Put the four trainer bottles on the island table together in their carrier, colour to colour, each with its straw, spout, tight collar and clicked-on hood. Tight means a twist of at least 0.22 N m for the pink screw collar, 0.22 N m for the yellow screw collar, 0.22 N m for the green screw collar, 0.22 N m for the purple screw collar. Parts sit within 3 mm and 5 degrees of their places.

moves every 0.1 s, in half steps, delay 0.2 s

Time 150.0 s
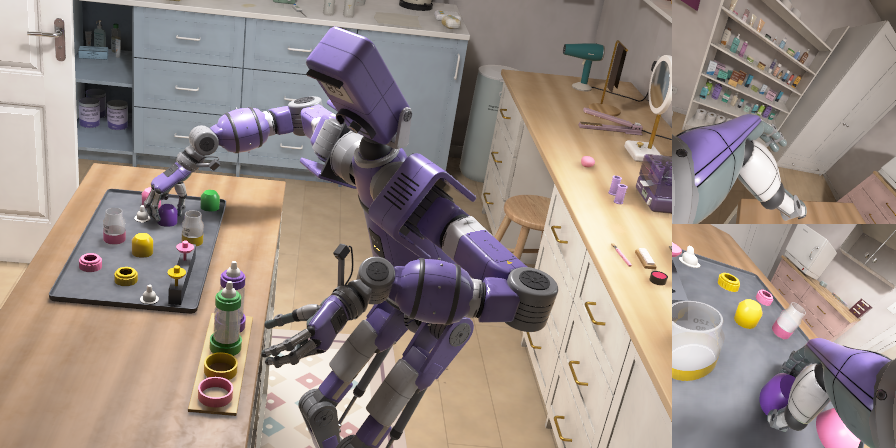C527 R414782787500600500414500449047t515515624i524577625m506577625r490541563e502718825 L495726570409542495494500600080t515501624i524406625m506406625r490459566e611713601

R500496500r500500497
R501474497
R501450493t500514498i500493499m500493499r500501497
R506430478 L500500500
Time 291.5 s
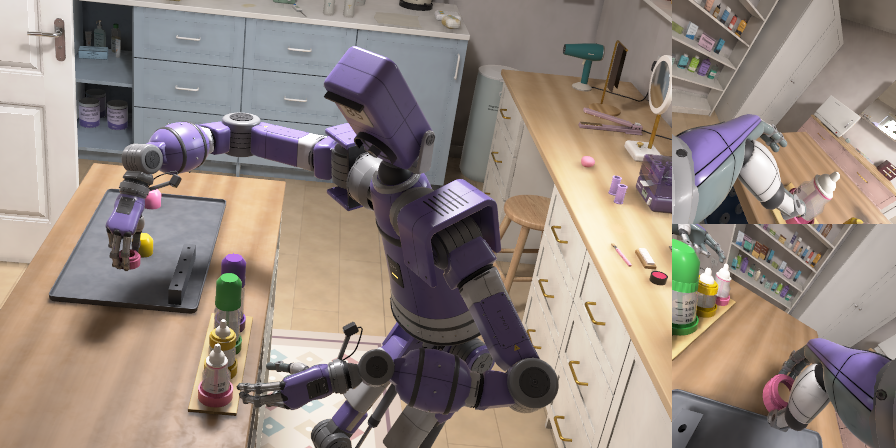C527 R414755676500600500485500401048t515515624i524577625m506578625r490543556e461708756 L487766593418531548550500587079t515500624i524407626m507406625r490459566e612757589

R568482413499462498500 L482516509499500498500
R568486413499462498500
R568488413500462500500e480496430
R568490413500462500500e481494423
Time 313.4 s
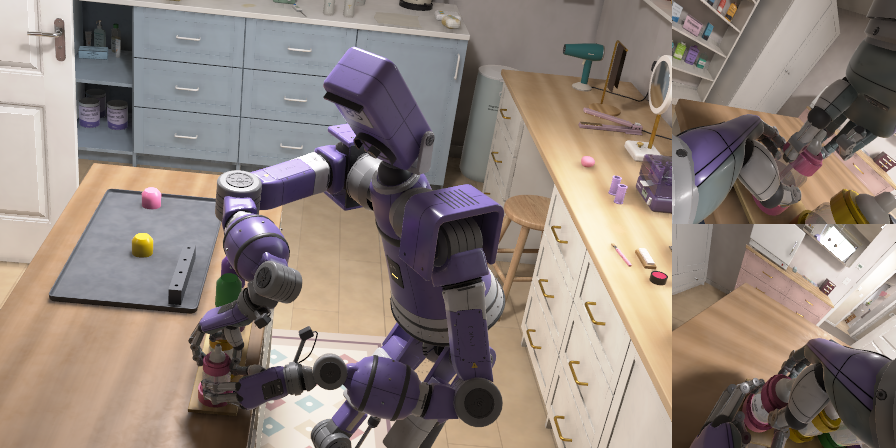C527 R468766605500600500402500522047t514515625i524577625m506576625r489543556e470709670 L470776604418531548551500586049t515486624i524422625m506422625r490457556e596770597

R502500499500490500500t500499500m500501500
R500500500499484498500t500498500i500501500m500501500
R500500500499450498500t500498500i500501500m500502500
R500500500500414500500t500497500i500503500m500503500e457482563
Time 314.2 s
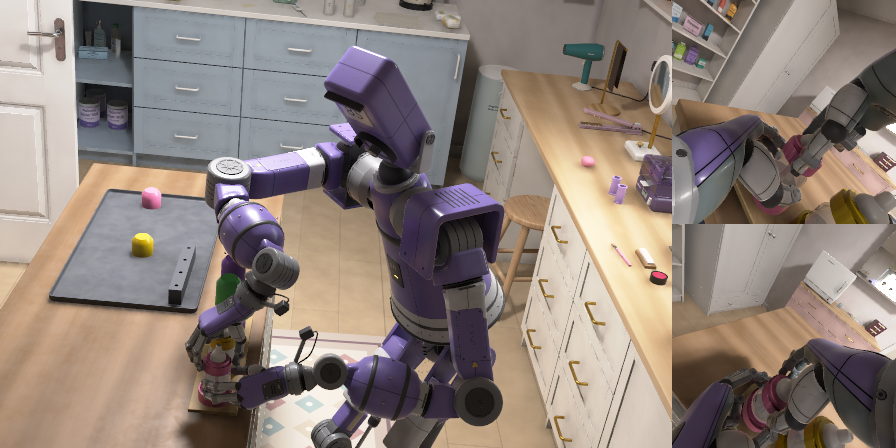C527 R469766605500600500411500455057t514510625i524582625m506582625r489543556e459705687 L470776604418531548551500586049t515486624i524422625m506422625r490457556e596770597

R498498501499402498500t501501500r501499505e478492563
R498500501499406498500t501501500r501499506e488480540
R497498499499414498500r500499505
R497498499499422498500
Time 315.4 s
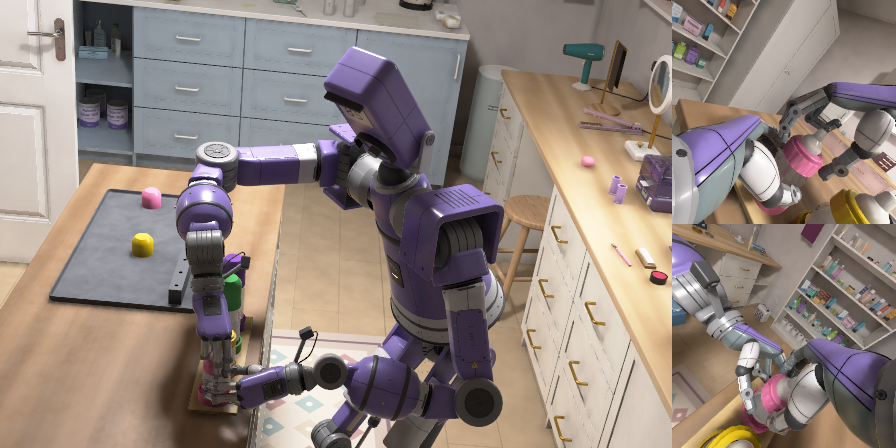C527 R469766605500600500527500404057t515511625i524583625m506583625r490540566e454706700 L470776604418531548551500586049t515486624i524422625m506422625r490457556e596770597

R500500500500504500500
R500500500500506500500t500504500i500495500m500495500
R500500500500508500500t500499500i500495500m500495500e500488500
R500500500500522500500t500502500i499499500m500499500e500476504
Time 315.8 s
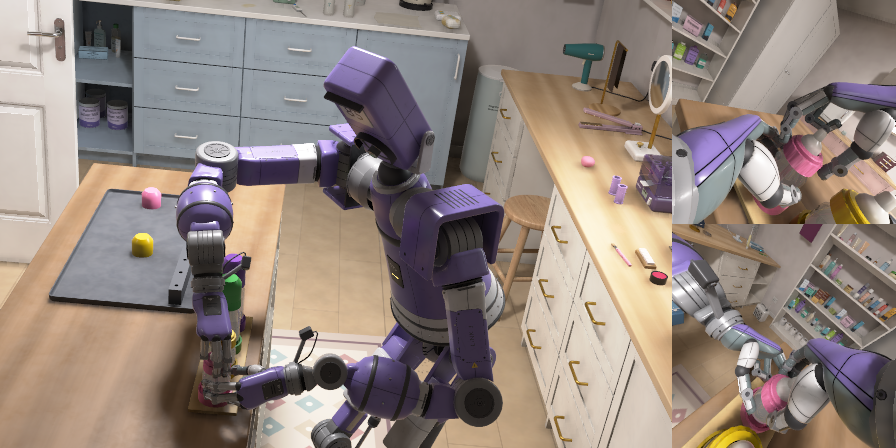C527 R469765605500600500524500403051t515513625i524579625m506579625r490540566e454706701 L470776604418531548551500586049t515486624i524422625m506422625r490457556e596770597

R500500500500544500500t501517497i499493499m500493498r500500498
R500500500500550500500t503531493i498488498m500488496r500500497
R500500500500542500500t504536490i498483497m500483495
R500500500500536500500r500500497
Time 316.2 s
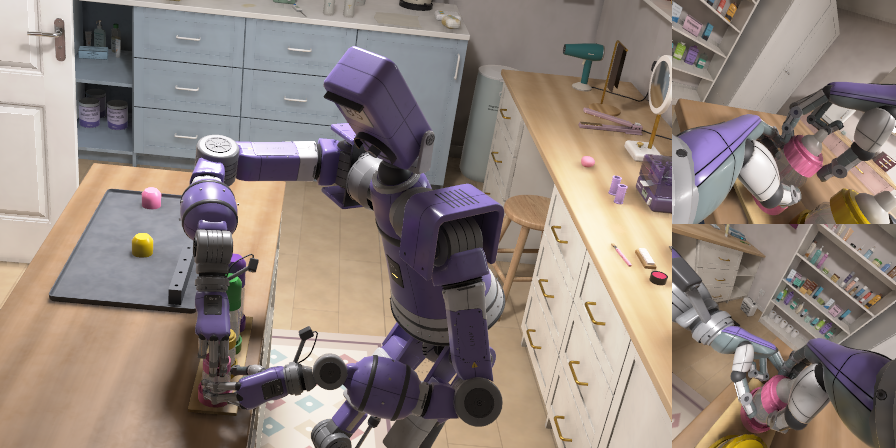C527 R469766605500600500502500400048t515515624i524577625m506578625r490540565e454700701 L470776604418531548551500586049t515486624i524422625m506422625r490457556e596770597

R500500500500536500500t503536490i498480496m499481495r500500497
R500500500500534500500m499481494
R500500500500534500500r500500497
R500500500500534500500e505496485
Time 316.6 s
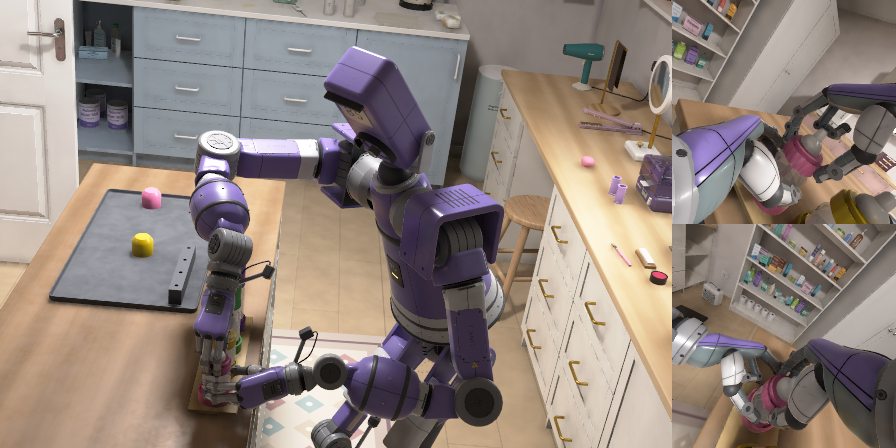C527 R469766605500600500472500404046t514516624i525576625m506577625r490540561e455700699 L470776604418531548551500586049t515486624i524422625m506422625r490457556e596770597

R499500498500534500500
R500500500500534500500t506536489r500501497
R500500500500534500500
R498500501500536500500t508536489
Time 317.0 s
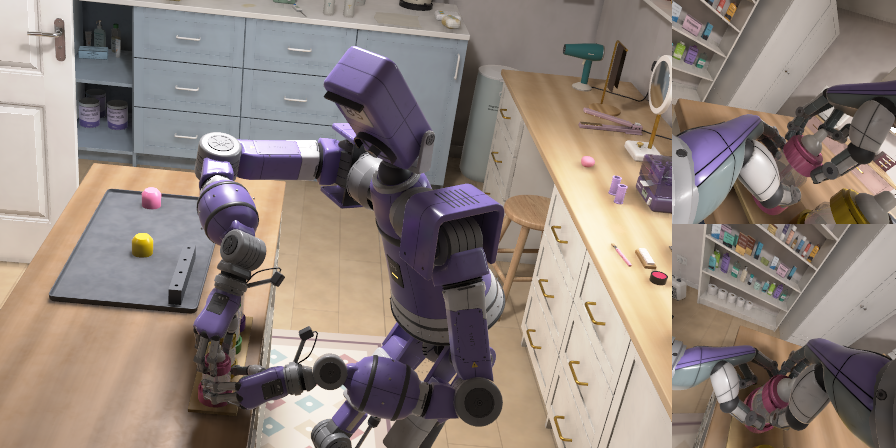C527 R469766605500600500452500412046t512516624i525576625m506577625r490540559e456700696 L470776604418531549551500586049t515486624i524422625m506422625r490457556e596770597

R498500501501536502500t509537489r500501499
R500500500503534501500e512492471
R500500500502534499500
R498500501500528500500t511537489r500501499
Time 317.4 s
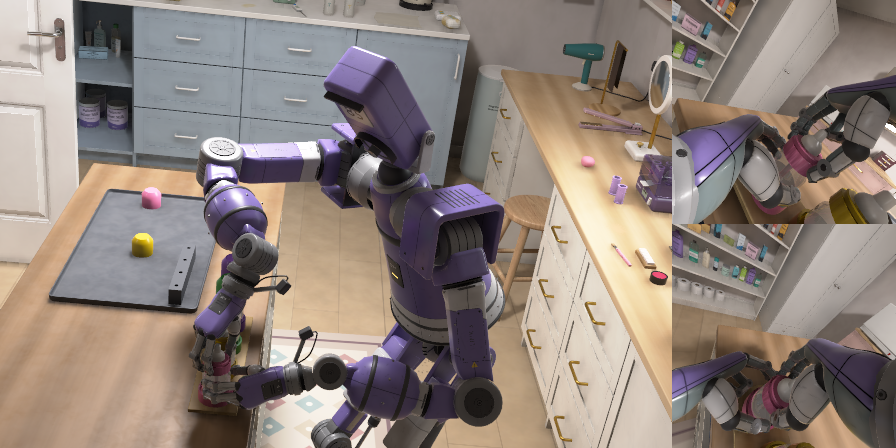C527 R469766605500600499431499427046t511516624i525576625m506577625r490542556e458700691 L470776604419531549551500586049t514486624i524422625m506422625r490457556e596770596

R498500501500520500500
R498500501502516499500t514537489m499481494
R500500500500498500500 L500500500500500500500
Rt516537489i496482496
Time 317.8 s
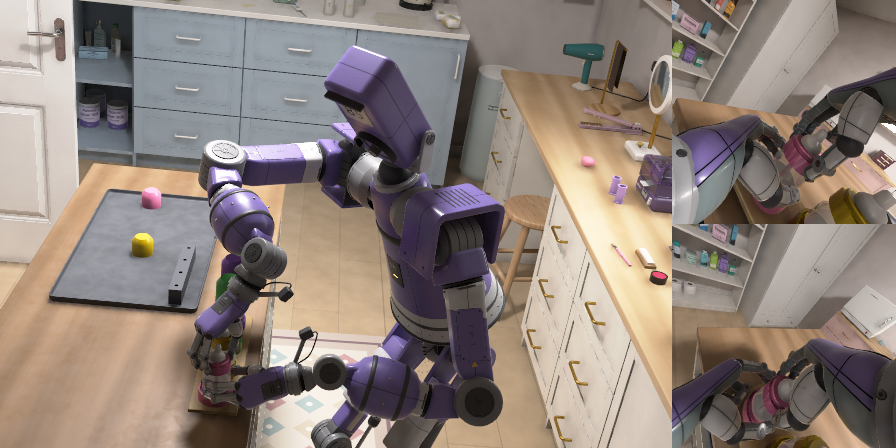C527 R469766605500600499420500440045t509516624i526575625m507577625r490543555e459701688 L470776604419531550552499585049t514486624i524422625m506421626r490457556e596769596

hold
Lt505465491i497520496m500520494
hold
Rt512531493i497485497m499485496 Lt504471493i498516497m500516495
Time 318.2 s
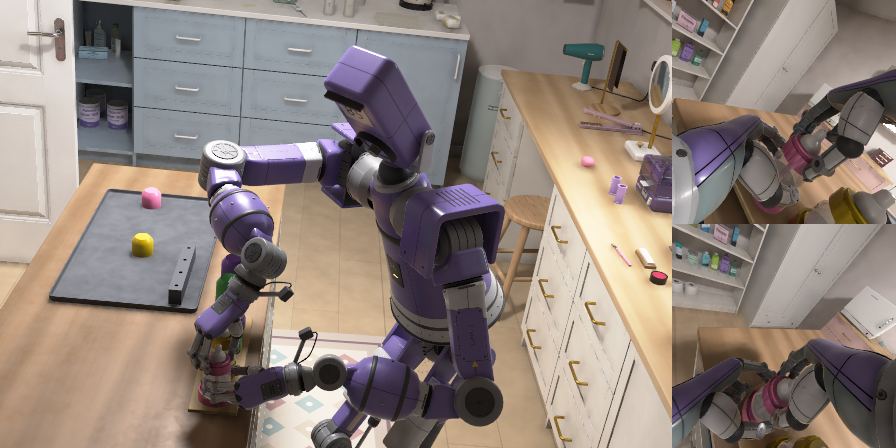C527 R469766605500600499422499437046t512515624i525575625m507577625r490543555e458701689 L470776604420531551553499585049t514485624i524422625m506421626r490457556e596769595

R500498500t505512499i499494499m500494499 L502500499t501489499i499506499m499506499
R500496500t500499500i500501500m500501500 Lt499500500i501500500m499500500
Rt500499500 L501498497t500501500i500499500m499499500
Rt501499500i500502500m500502500 Lt500501500i500498500m500498500
Rt501499500i500502500m500502500 L502500499t500501500i500498500m500498500
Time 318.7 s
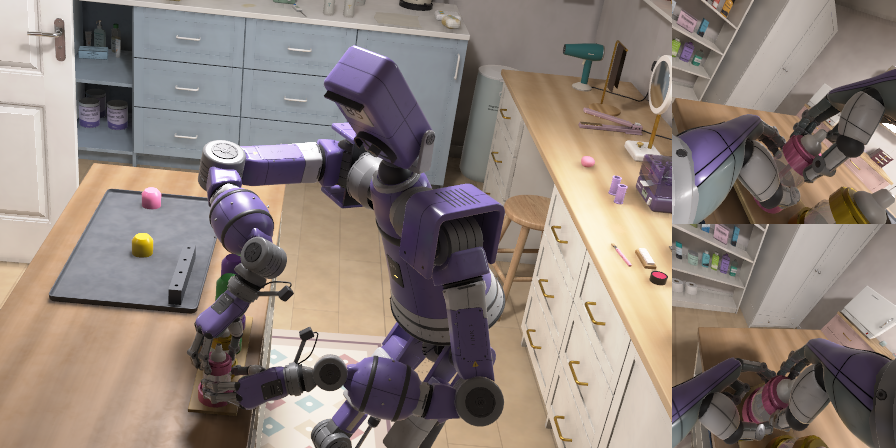C527 R469765605500600499422499438049t511513624i526576626m507578625r490543555e458700689 L470776604419531550553499585052t514487624i525421626m507420626r490457556e596769595

R500496500t501495500i500505500m500505500r500500501 L504500498t500505500i500495500m500495500r500501501
R500478500t502491500i499510500m500510500r500499505 L514494492t501509500i500490500m500491500r500502505
R499454503t503492500i498511500m500511500 L532486483t501513500i499486499m500487499r500503506
R489432515i498507500m500506500r500499505e496456521 L556474468t501509500i499491499m500491499r500502507
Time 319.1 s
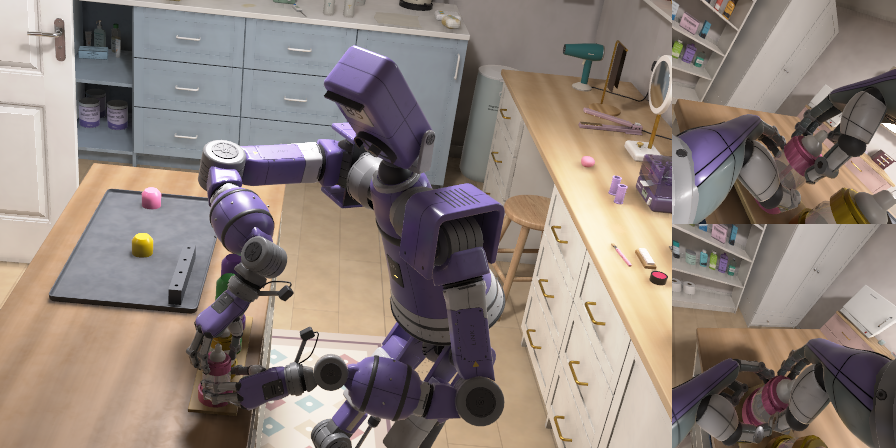C527 R469764605500600499421500438056t512510625i526580626m507582625r490543556e459699689 L471776604419531550552499585059t514491624i525417626m507416626r490457556e597768595

R479420533t502499500m500501500r500499505 L573464457i499496500r500501505
R466428553500508500500r500499505 L574450450r500500504
R452446572502514499500r500499504 L568438444500498500500
R443470582502516499500t500501500e484482582 L551434436499488498500
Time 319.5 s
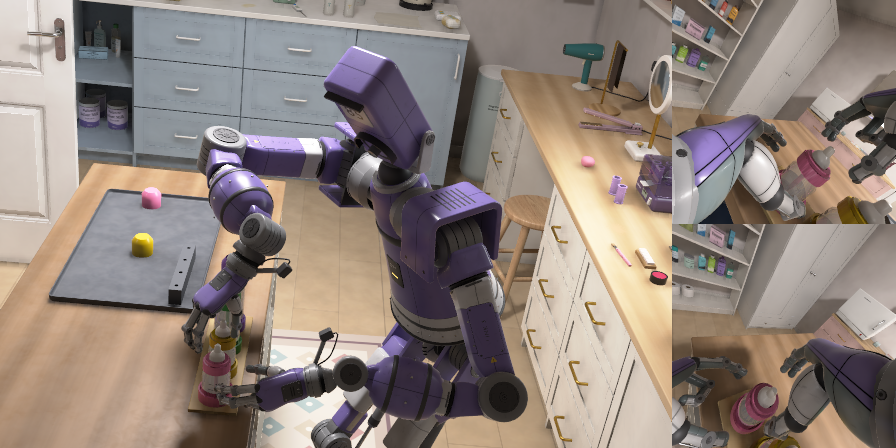C527 R465749610500600499421499439071t515504625i524589626m507590626r490541563e457691698 L484769596419531549552499586081t515501624i523405625m507406625r490460564e612756588

R441484587500516500500e488488585 L537436428498476496500t500499501e534448482
R438490591502516499500e492496590 L528434417500470494500e523456482
R442494589502516499500e495502588 L522436413500470494500e512456478
R440496590502516499500e501502591 L522434411498472496500
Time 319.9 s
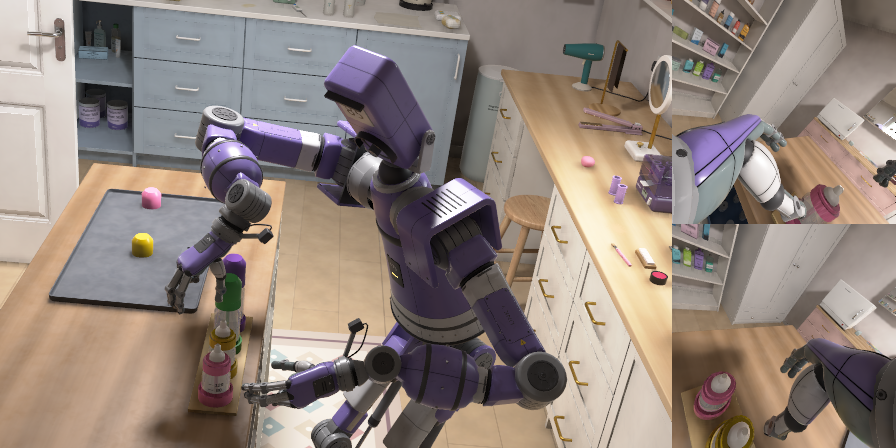C527 R453743628500600499414499449070t515505625i524589626m507589626r490540566e454688716 L494756581414534540542499591081t515501624i523406626m507406625r490460566e620743583

R441502592502514499500e505510591 L522436411498472496500
R445504592502514499500e510510587 L520438412500468494500
R448506593500514500500e516512586 L520436412500464494500
R450510594500514500500e521516589 L521436414498464494500
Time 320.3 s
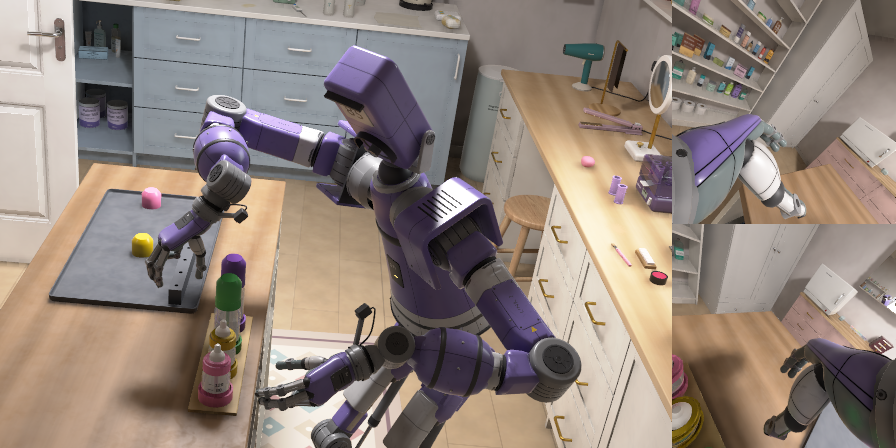C527 R441743648500600499409500459070t515505625i524589626m507589626r490540566e455690736 L498742562410537521522498597080t515500625i523406626m507406625r490460566e621734577

R454514593502512499500e525520581 L519442421498468494500
R454518597503514501500e529520577 L516454435498474494500
R456518598501514502500 L510468457498484496500
R462520596500516500500 L506484478499492498500
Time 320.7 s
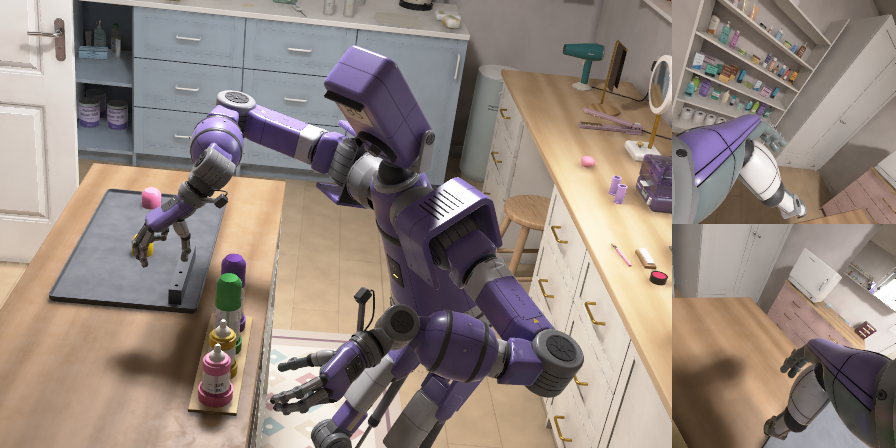C527 R430745668501600500405500468070t515505625i524589626m507589626r490540566e461694754 L502729543409541499498499600080t515500625i523406626m507406625r490460566e618726573

R463524598500516500500 L501494493500496500500
R464526597502516499500 L499500498
R464528597502516499500
R467530598500516500500
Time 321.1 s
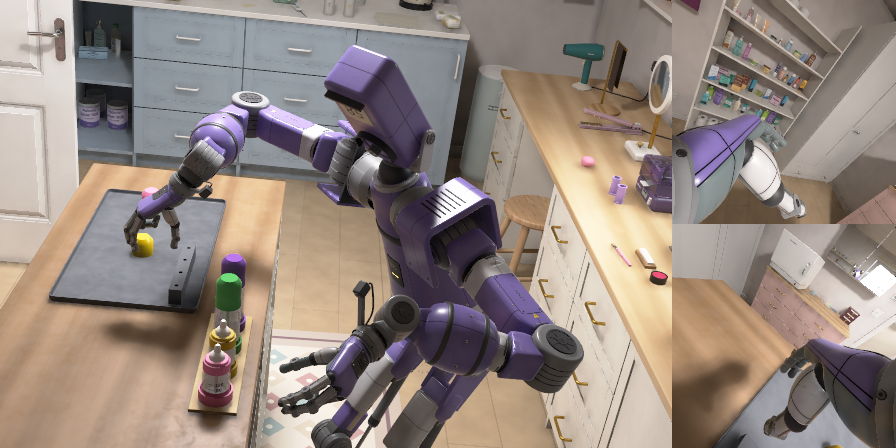C527 R422750690500600500402500479070t515505625i524589626m507589626r490540566e470699769 L503726539410542494493499600080t515500625i523406626m507406625r490460566e617725572

R469530597500514500500
R470532599501514502500
R471534598501514502500
R473536598500514500500
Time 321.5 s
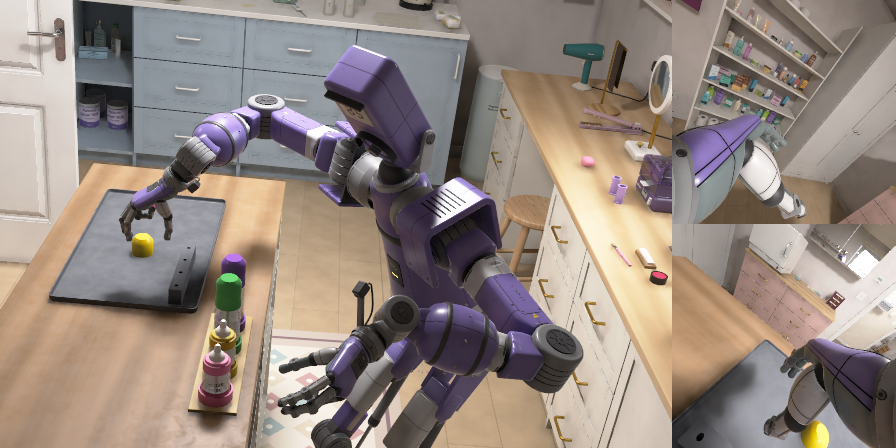C527 R415756711501600500400501490070t515505625i524589626m507589626r490540566e480704779 L503726539410542494493499600080t515500625i523406626m507406625r490460566e617725572

R473534598500514500500
R474532593500514500500
R477528581500512500500
R485522558500508500500
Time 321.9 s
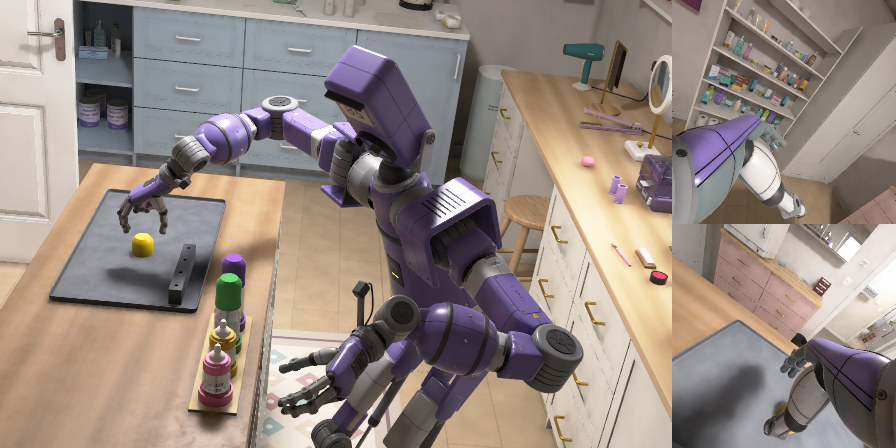C527 R409764732500600500400500501070t515505625i524589626m507589626r490540566e488705785 L503726539410542494493499600080t515500625i523406626m507406625r490460566e617725572

R489514537501506502500
R494506518
hold
hold
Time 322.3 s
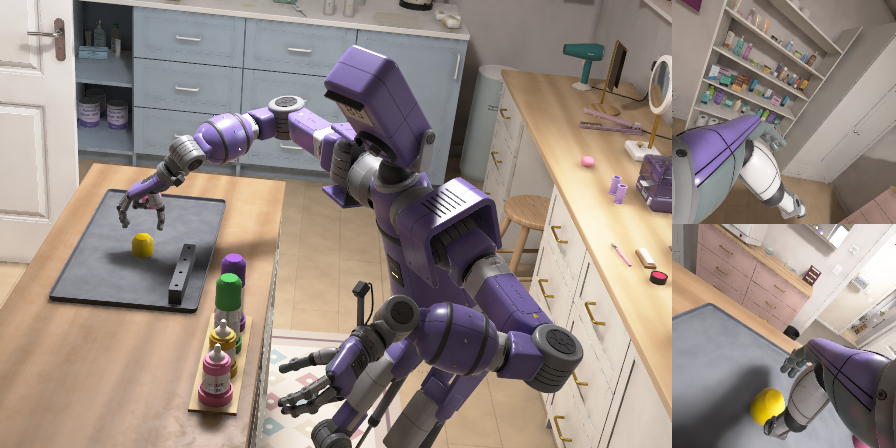C527 R406768744500600500400500507070t515505625i524589626m507589626r490540566e490706787 L503726539410542494493499600080t515500625i523406626m507406625r490460566e617725572

hold
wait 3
R502520499t500504500i500496500m500495500
R502540499
R500552500t500504500i500496500m500495500
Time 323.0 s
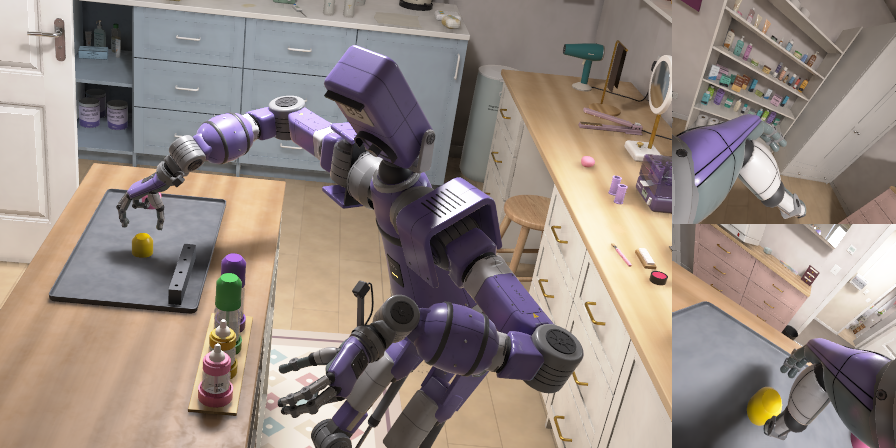C527 R406768744500600500400500507069t515505625i524589626m507589626r490540566e490706787 L503726539410542494493499600080t515500625i523406626m507406625r490460566e617725572

R500554500t500504500i500496500m500495500
R500546500t500504500i500496500m500495500
R500532500t500504500i500496500m500495500
R500516500t500504500i500495500m500494500
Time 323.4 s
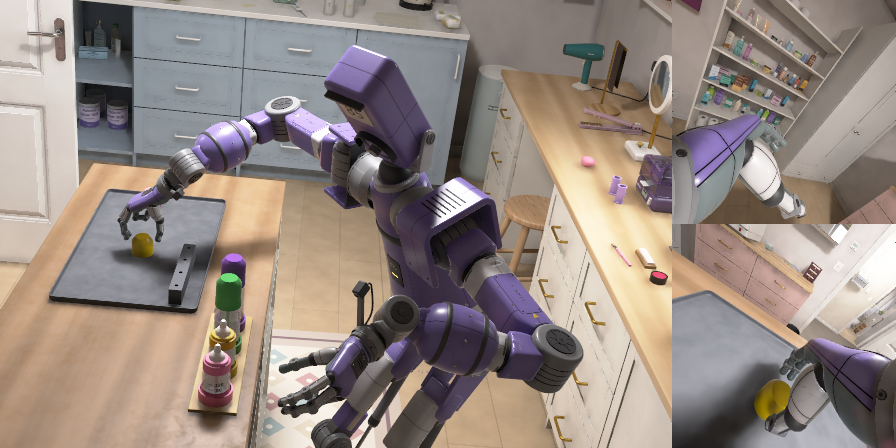C527 R406779744500600500400500507058t515510625i524584626m507582626r490540566e487707785 L503726539410542494493499600080t515500625i523406626m507406625r490460566e617725572

Rt500504500i500495500m500494500
Rt500504500i500495500m500494500
Rt500499500i500494500m500500499
Ri500494500
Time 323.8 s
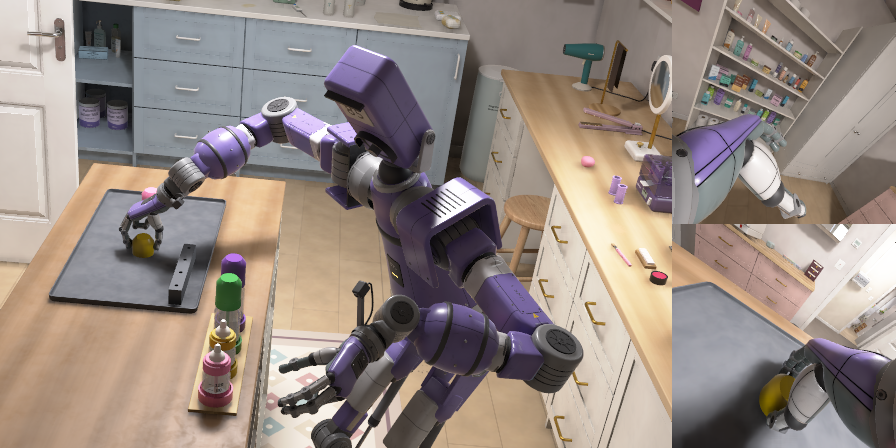C527 R406782744500600500400500507050t515513625i524578626m507577626r490540566e487707785 L503726539410542494493499600080t515500625i523406626m507406625r490460566e617725572

Rt500501500i500499500m500498499
Rt500508499i500499499m500495499
Rt501514499i500497499m499493499r500500497
Rt501516498i499494499m499493499
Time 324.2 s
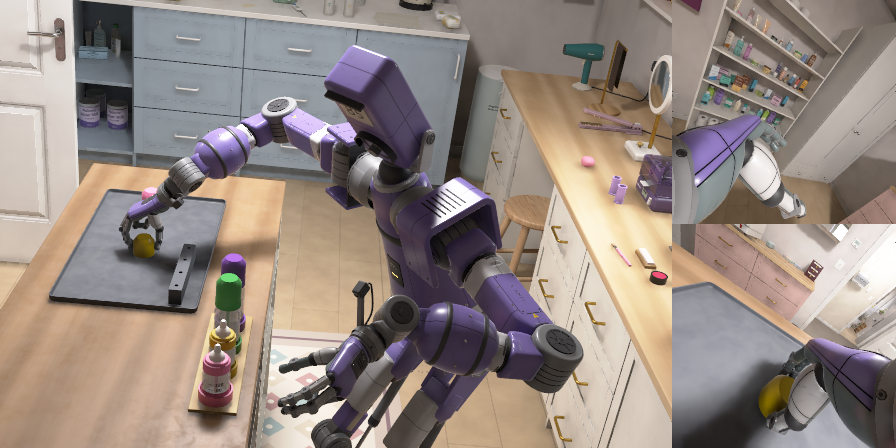C527 R406782744500600500400500507050t515511625i524575626m507576625r490540566e487707785 L503726539410542494493499600080t515500625i523406626m507406625r490460566e617725572

Rr500500497
R500496500i499493499m500492498r500500497
R501476497
R505450491r500500497
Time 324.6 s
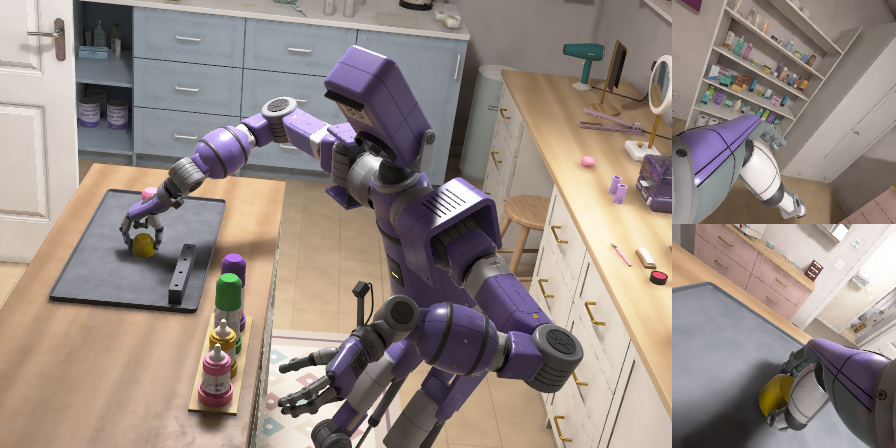C527 R406782744500600500400500507047t515514624i523575625m506576625r490541562e487707785 L503726539410542494493499600080t515500625i523406626m507406625r490460566e617725572

R516432472500494500500
R527426450502488499500r500501497
R536430431501484497500
R543438420499480498500
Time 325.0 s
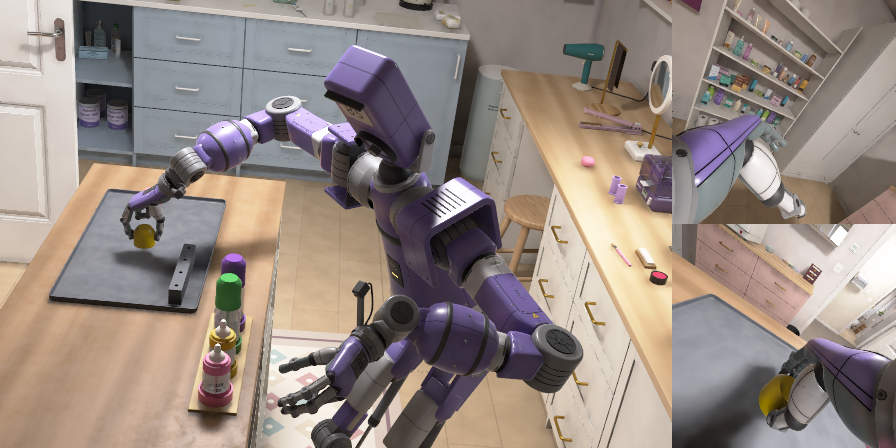C527 R408771740500600500400500504046t515514624i524575625m506576625r490541559e489706787 L503726539410542494493499600080t515500625i523406626m507406625r490460566e617725572

R545444414500478500500t500513498r500501498
R547446414500480500500
R547446414499480498500
R545448414499480498500
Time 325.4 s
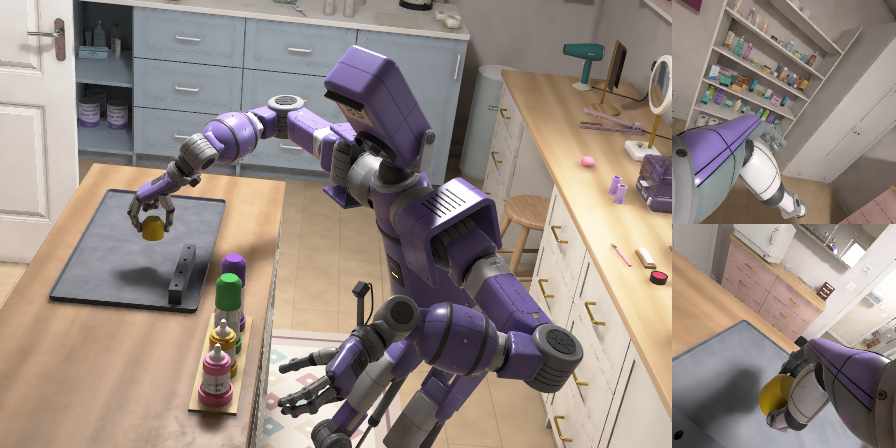C527 R419756720499600500401499488047t515514624i524575625m506576625r490542556e487705785 L503726539410542494493499600080t515500625i523406626m507406625r490460566e617725572

R545450416499480498500
R547452414499480498500e456484466
R548454411500478500500e453478459
R547456409500478500500e452474451
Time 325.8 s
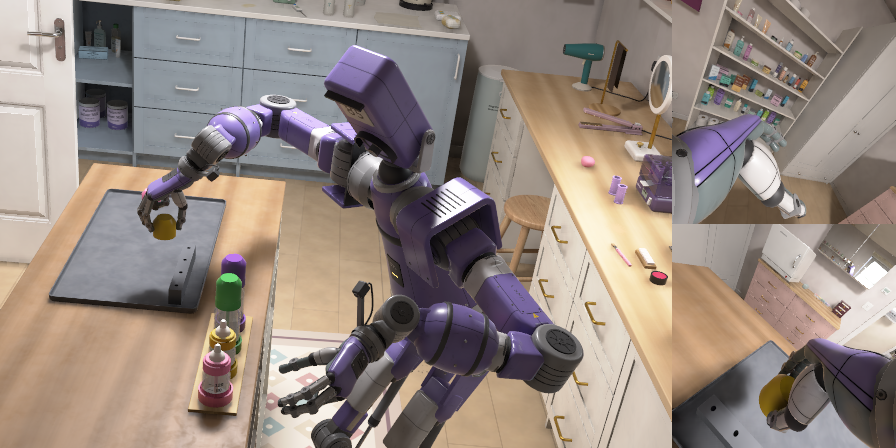C527 R427746704500600500403500475047t515514624i524574625m506576625r490542556e479702779 L503726539410542493493499600080t515500625i523406626m507406625r490460566e617725572

R548462411499480498500
R549462408500478500500
R549468408500478500500
R549472408499478498500e455472428
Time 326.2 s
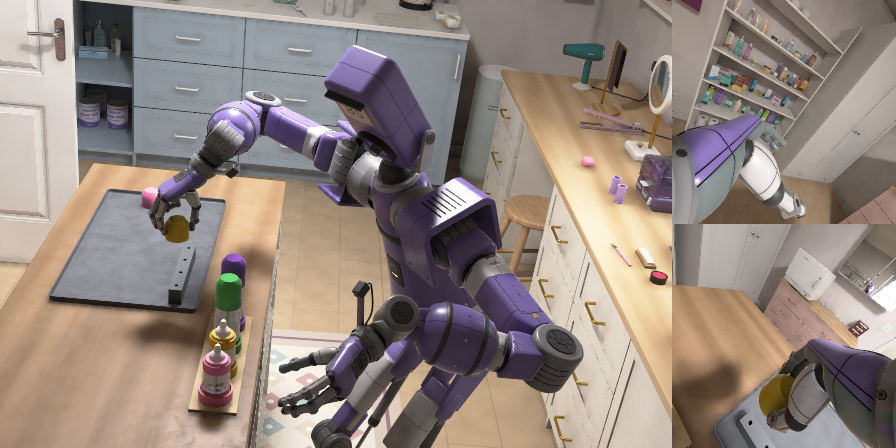C527 R438737684500600500409500460047t515514624i524574625m506576625r490542556e468697767 L503726539410542493493499600080t515500625i523406626m507406625r490460566e617725572

R551476408499478498500e463468422
R552478405500478500500
R550482406500478500500
R552486405500478500500
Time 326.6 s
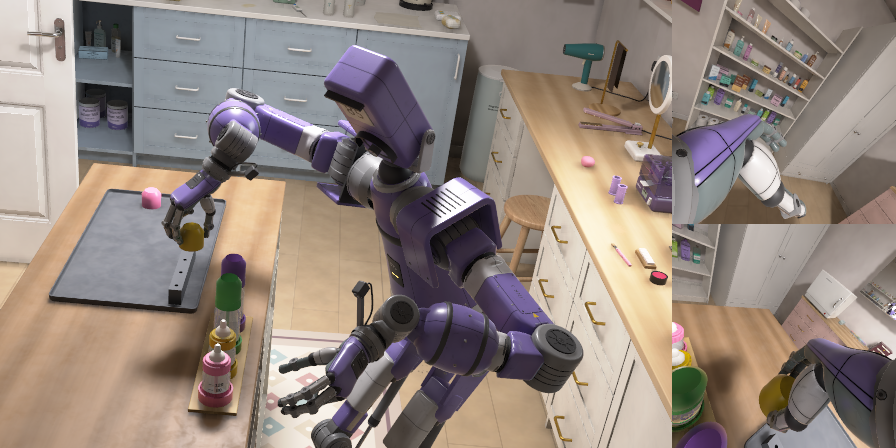C527 R449731664500600500417500445047t515514624i524574625m506576625r490542556e459691750 L503726539410542493492499600080t515500625i523406626m507406625r490460566e617725572

R553486402498478501500e481476408
R552490405497476499500e489478411
R549504408499474498500
R547526416500476500500
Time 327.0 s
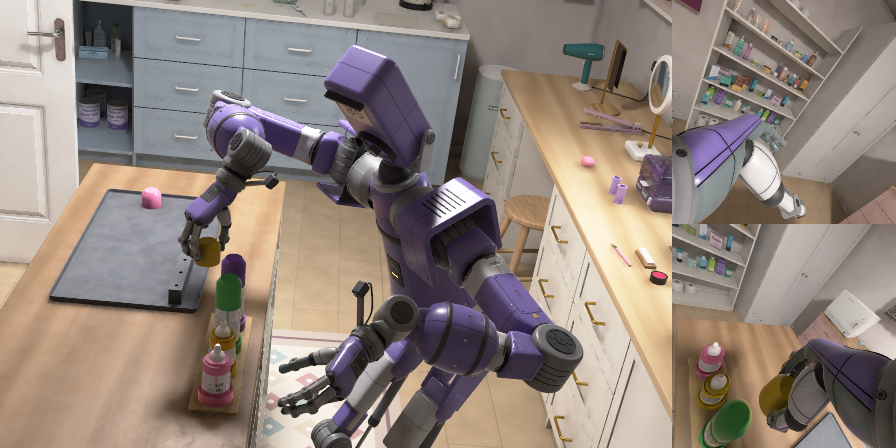C527 R461728640500600501429500430047t515514624i524574625m506576625r490542556e455686729 L503726539410542493492499600080t515500625i523406626m507406625r490460566e617725572

R534558436498484501500
R520578464
R509572485e495534483
R503550497
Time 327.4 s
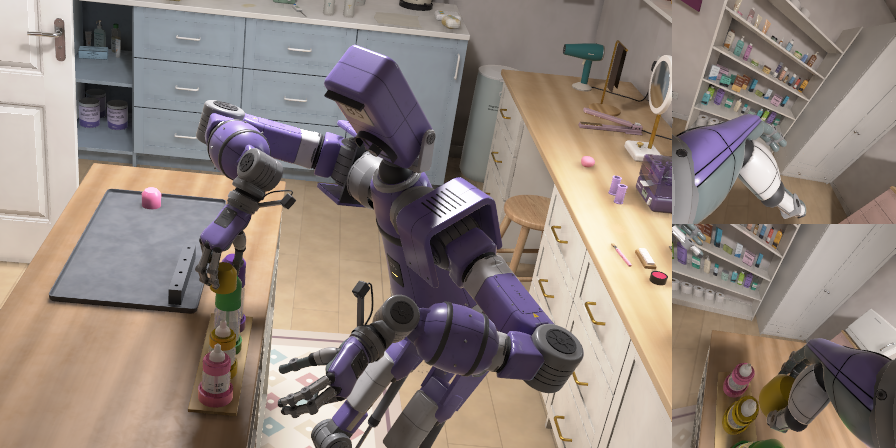C527 R468736627500600501438501422047t515514624i524574625m506576625r490542556e453691715 L503726539410542493492499600080t515500625i523406626m507406625r490460566e617725572

R500526500
hold
R500502500
R500500500
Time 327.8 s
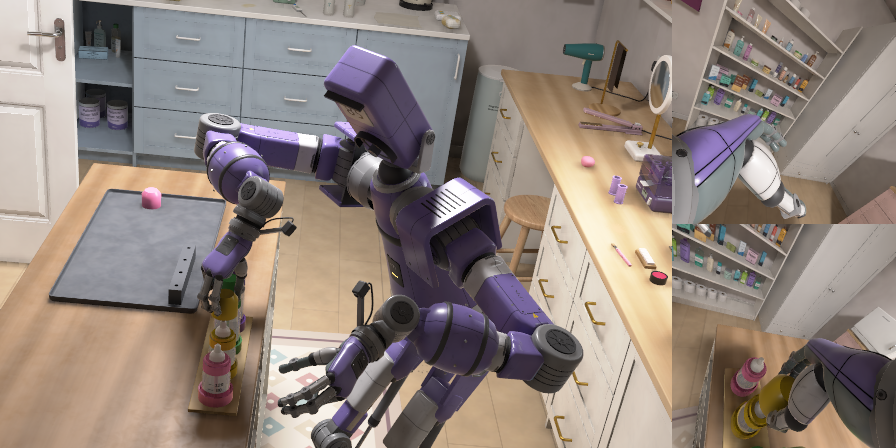C527 R469745625500600500438500422047t515514624i524574625m506576625r490542556e453694714 L503726539410542494493499600080t515500625i523406626m507406625r490460566e617725572

hold
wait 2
R500514500t500523496i499489498m500487496r500500501
R500528500t501535491i498483496m500482494
R500536500t502537491i498483496m500481494r500501500
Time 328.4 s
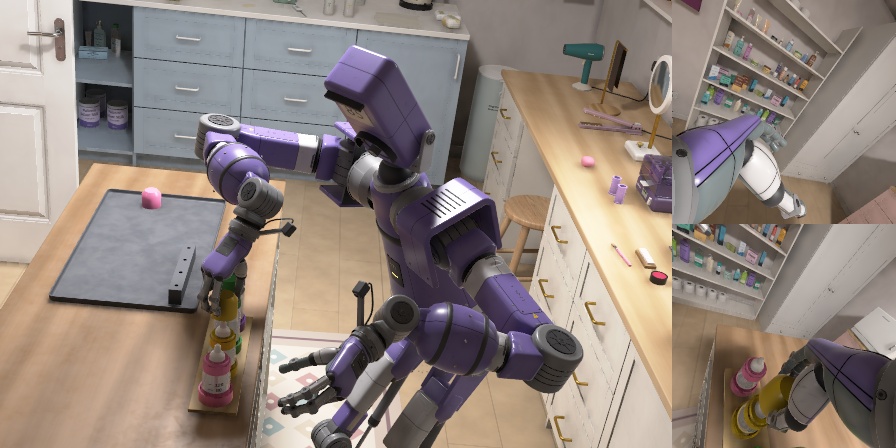C527 R469745625500600500438500422046t515514624i524574625m506576625r490542556e453695714 L503726539410542494493499600080t515500625i523406626m507406625r490460566e617725572

R500536500t503537490i498482496m500481494
R500536500
R500530500t504537490
R500526500
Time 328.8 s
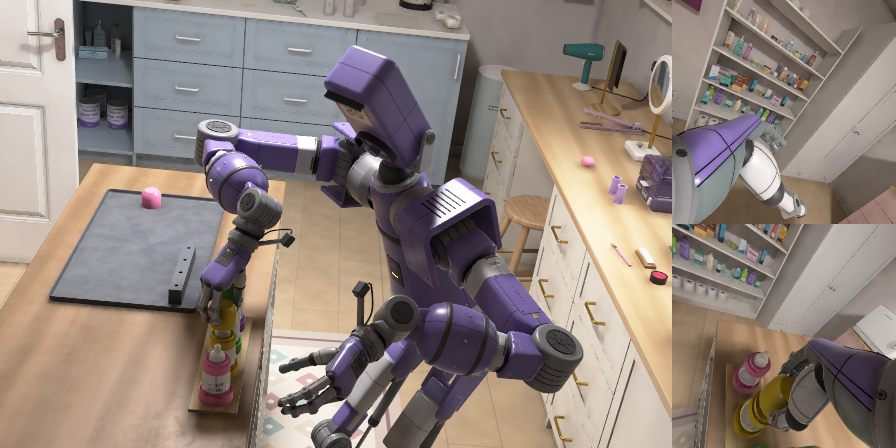C527 R469753625500600500438500422045t514514624i524573625m507575625r490543556e452700714 L503726539410542494493499600080t515500625i523406626m507406625r490460566e617725572

R500522500e500506500
R501520502
R500520500
R500526500
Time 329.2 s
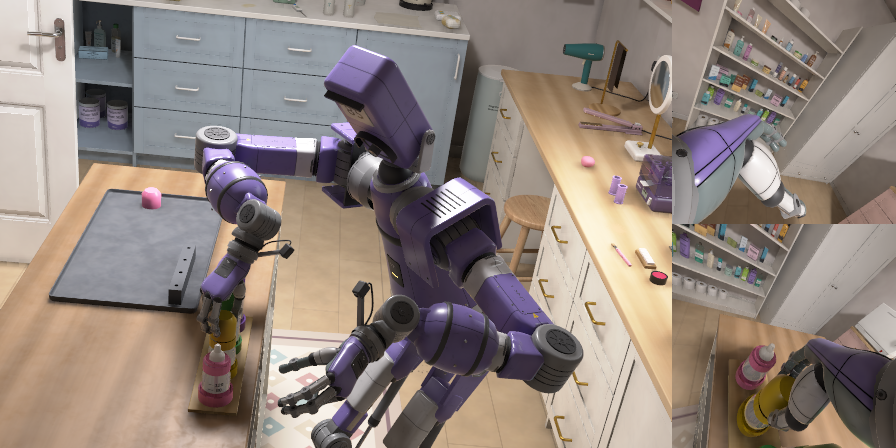C527 R469758625500600500438500422045t514514624i524573625m507575625r490543556e452702713 L503726539410542494493499600080t515500625i523406626m507406625r490460566e617724572

R500532500
hold
R501528502
R501528502
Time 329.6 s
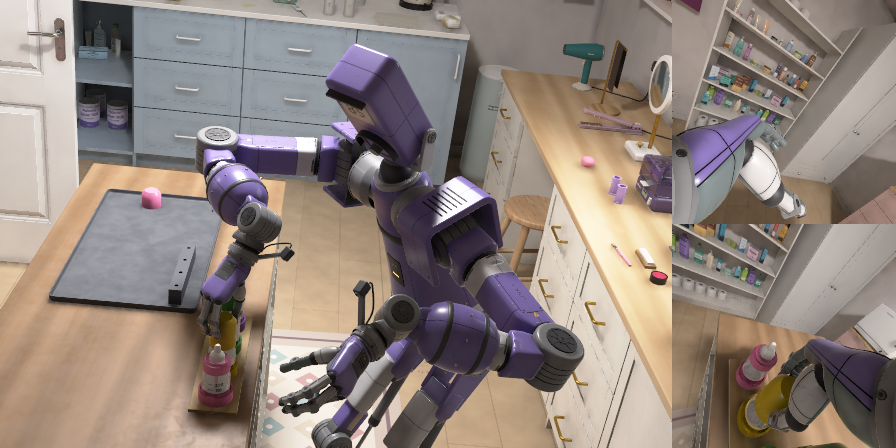C527 R469759625499600499438499422045t513513624i524572625m507574624r490543556e452703713 L504726539410542494493499600080t515500625i523406626m507406625r490460566e617725572

hold
R501526502t503530494i499488497m499487497
R501514502t501510499i499496499m500495499
R501502502t500499500i500501500m500501500
R501500502t500499500i500501500
R501502502t500499500i500502500m500502500
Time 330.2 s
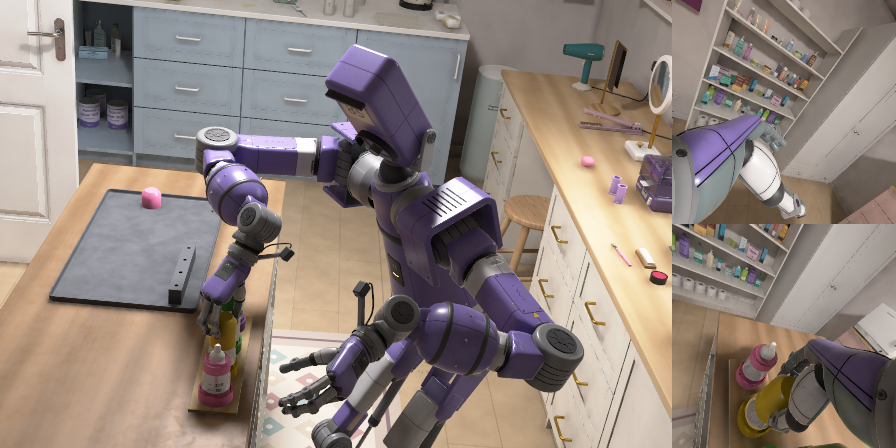C527 R469759625500600500438500422047t513512624i524573625m506574624r490543556e452702713 L503726539410542494493499600080t515500625i523406626m507406625r490460566e617725572

Rt500499500i500502500m500502500
R500498500t501496499i500507500m500506500r500499501
R500476500t501492500i500514500m500513501r500498505
R500448500t502494500r500497507e501466502
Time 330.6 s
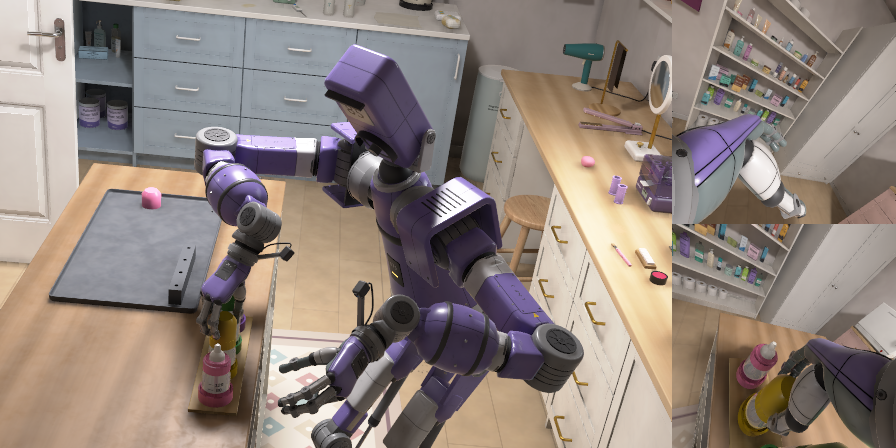C527 R469758625500600500438500422055t513509624i524578625m506579624r490543557e452702713 L503726539410542494493499600080t515500625i523406626m507406625r490460566e617725572

R499420503m500507501r500498507e503446507
R497404508t501500500r500499505
R489406531500502500500r500500503
R477420559502508499500
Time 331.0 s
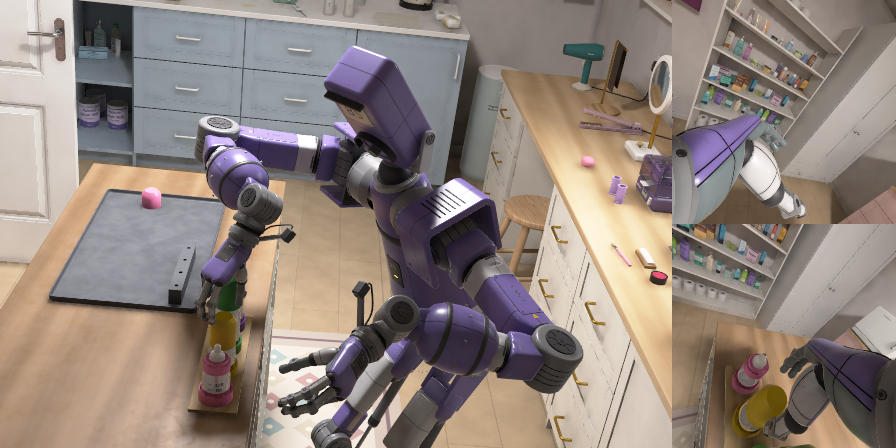C527 R468740627500600500438500422070t515504624i524589625m506589625r490540565e453693715 L503726539410542494493499600080t515500625i523406626m507406625r490460566e617725572

R468450580500516500500r500500501
R464476595500524500500t500501500e508492592
R460496603502524499500e517502599
R460506603502522499500e522512599
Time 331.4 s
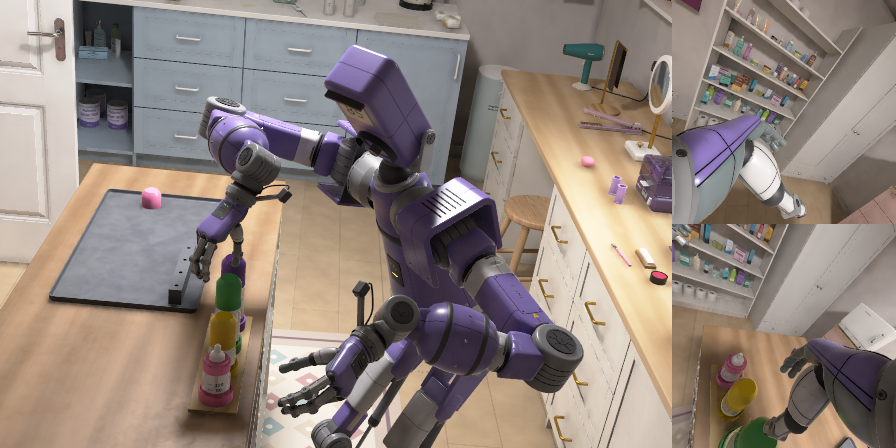C527 R461731645500600500428499431069t515504624i524589625m506589625r490540566e455688732 L503726539410542494493499600080t515500625i523406626m507406625r490460566e617725572

R460514601502522499500e526522600
R460514601500522500500e536524598
R460516603500522500500e545526598
R460516603502520499500e552526593
